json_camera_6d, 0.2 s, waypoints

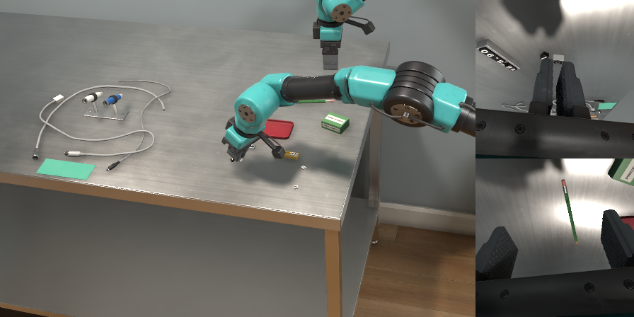R 254 -281 2135, 10 76 65, -16 65 -74, 94. L -3 -17 2016, -25 58 78, -67 48 -57, 9. Camera 2192, -10 -76 -65
{"right": {"position": [0.254, -0.281, 2.135], "rotation": [0.982, 0.032, -0.185, -0.160, 0.653, -0.740], "gripper": 0.094}, "left": {"position": [-0.003, -0.017, 2.016], "rotation": [0.696, 0.664, -0.271, -0.674, 0.475, -0.566], "gripper": 0.009}}

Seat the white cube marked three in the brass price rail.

{"right": {"position": [0.254, -0.280, 2.135], "rotation": [0.982, 0.032, -0.184, -0.160, 0.653, -0.740], "gripper": 0.094}, "left": {"position": [0.033, -0.028, 2.020], "rotation": [0.754, 0.614, -0.232, -0.595, 0.490, -0.637], "gripper": 0.007}}
